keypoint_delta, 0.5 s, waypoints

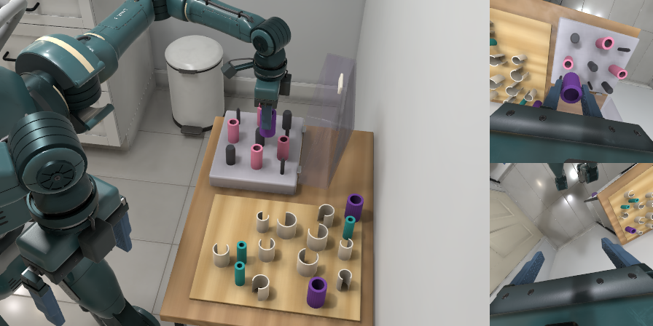R -186 597 391, 0 100 0, 52 0 85, 110. L 48 856 970, 0 100 0, 16 0 99, 35. Base. Camera 1040, 0 72 70, 100 0 0

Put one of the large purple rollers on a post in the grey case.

R500500500500500500500501499 L549507614498499491501500511 B500500500
